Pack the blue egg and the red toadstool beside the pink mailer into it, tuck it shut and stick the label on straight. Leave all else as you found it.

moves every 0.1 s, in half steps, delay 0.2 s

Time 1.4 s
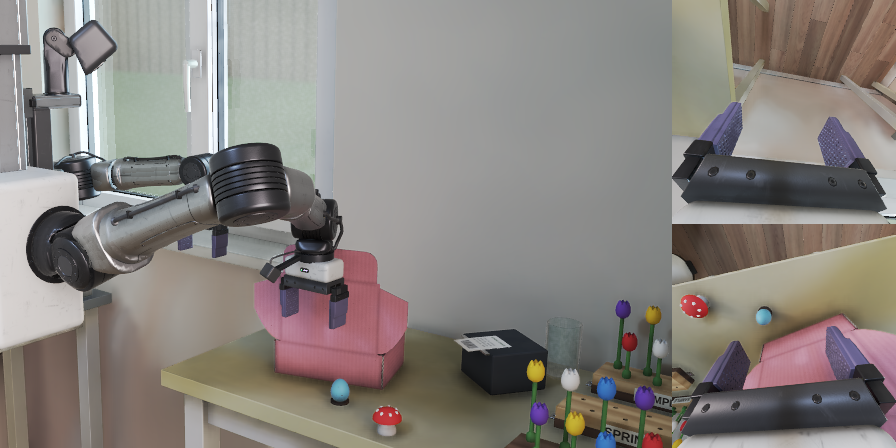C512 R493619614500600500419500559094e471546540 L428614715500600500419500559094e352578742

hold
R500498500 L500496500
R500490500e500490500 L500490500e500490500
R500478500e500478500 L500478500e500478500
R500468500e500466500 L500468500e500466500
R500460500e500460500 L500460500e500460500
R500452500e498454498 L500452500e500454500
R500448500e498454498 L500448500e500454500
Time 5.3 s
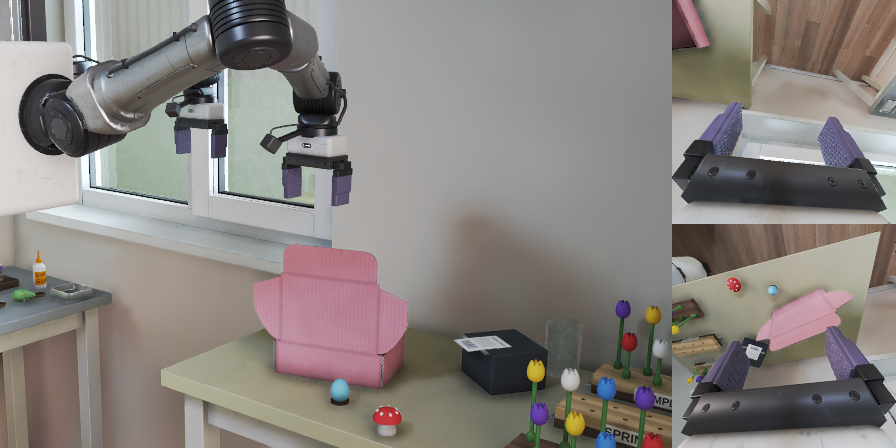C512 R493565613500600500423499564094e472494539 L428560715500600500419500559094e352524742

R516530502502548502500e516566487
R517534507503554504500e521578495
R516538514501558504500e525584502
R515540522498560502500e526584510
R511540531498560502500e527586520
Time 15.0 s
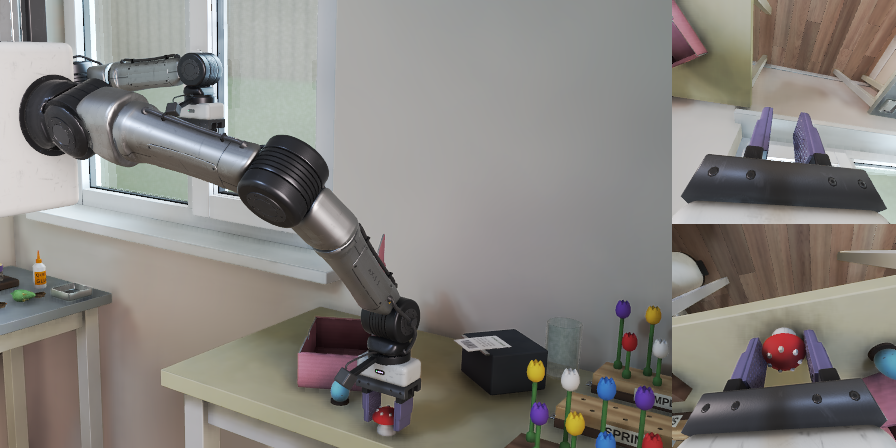C512 R524651581500600501419500559047e482545545 L429560715500600500419500559028e352524742

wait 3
R495510497
R495504497
R495484497
R494462499500498500500
R491434509500494500500
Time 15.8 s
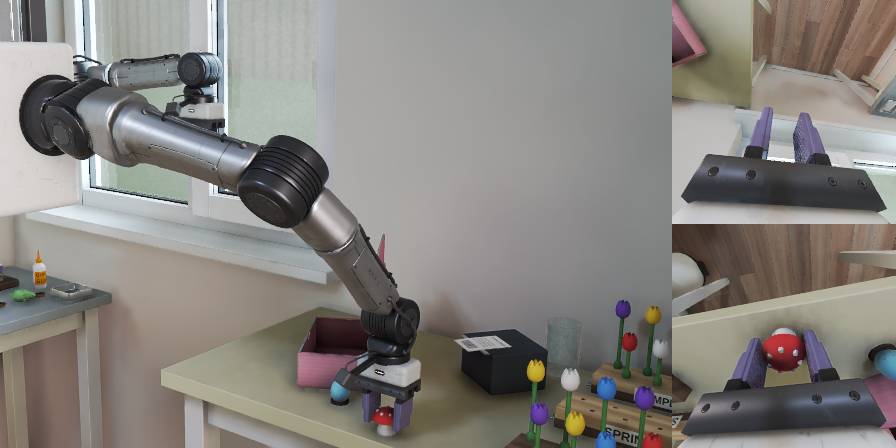C512 R524651580500600500419500559047e482544544 L428560715500600500419500559028e352524742

R479422523500488500500
R458422543500482500500
R440432558500478500500
R430444573500480502500
R430454584500482502500
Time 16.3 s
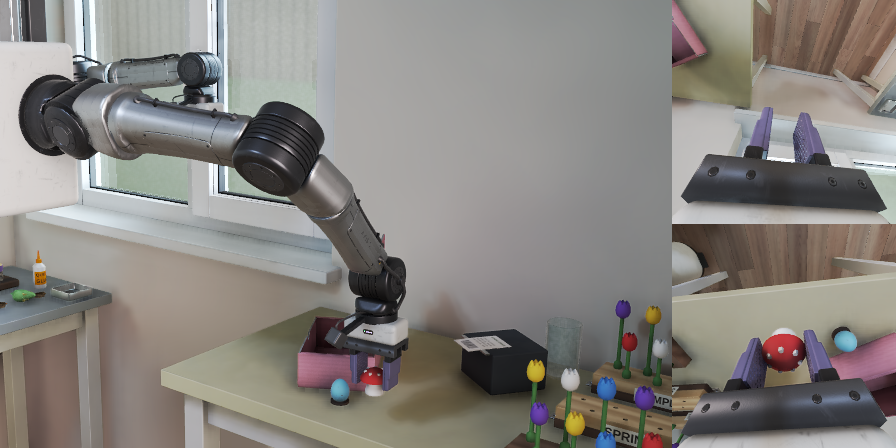C512 R516633588501600500412501548047e481531539 L428560715500600500419500559028e352524742

R435464593500484502500
R445476602500486500500
R460490611502488500500
R477500615502490500500e523574561
R499512613500492500500e526574579
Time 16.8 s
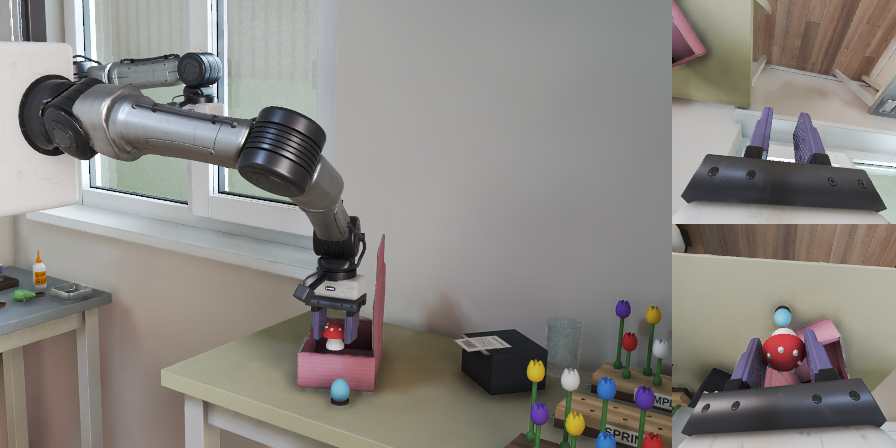C512 R501624610500600500407500536047e482535542 L428560715500600500419500559028e352524742

R519522610500494500500e521576584
R528528591500496500500e514566579
R528526566500496500500
R522516539
R511508519
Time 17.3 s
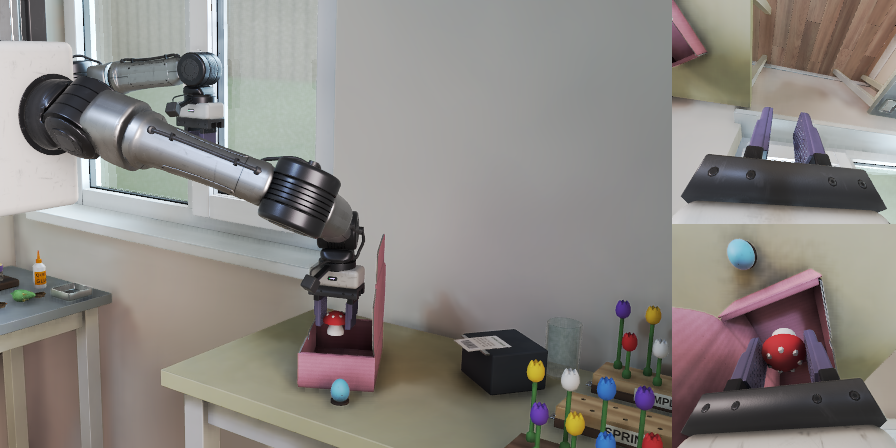C512 R505629639500600500405500530047e488556564 L428559715500600500419500559028e352523742

hold
hold
hold
R500514500
R500530500
R500554500
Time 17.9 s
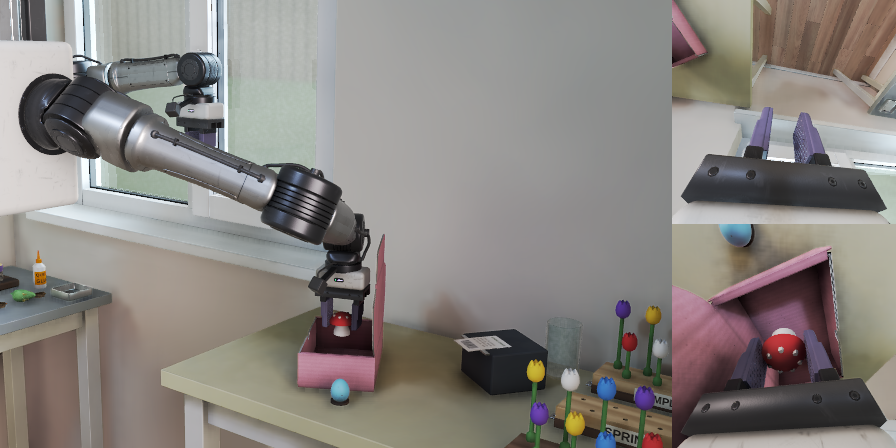C512 R506631641500600500405500530047e488558566 L428560715500600500419500559028e352523742

R502570500
R500574500
R500568500
R500550500
R500532500500500500517
